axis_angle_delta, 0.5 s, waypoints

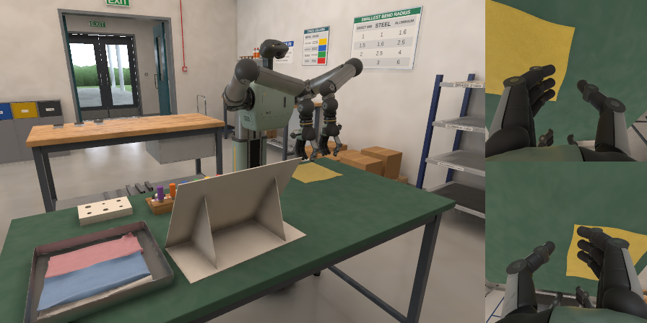R 484 -96 136, 11 2 -99, -99 -6 -11, 36, tips 0 -28 145, 23 26 147, 0 26 147, -23 26 147. L 478 73 132, 11 2 -99, 99 5 11, 35, tips 0 27 145, 23 -25 147, 0 -26 147, -23 -26 147. Base. Camera 1424 -1100 537, -79 54 -30, 56 83 0

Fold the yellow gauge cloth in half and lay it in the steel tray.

right position: -2.5 4.8 -8.0; rotation: 0.01 0.76 -0.65 9.4; thumb: 0.0 0.0 0.0; index: 0.0 -0.1 0.0; middle: 0.0 0.0 0.0; ring: 0.0 -0.1 0.0
left position: -0.4 4.9 -7.9; rotation: -0.05 0.76 -0.65 9.4; gripper: 3.5; thumb: 0.0 0.0 0.0; index: 0.0 0.0 0.0; middle: 0.0 0.1 0.0; ring: 0.0 0.1 0.0
base: 0.0 0.0 0.0
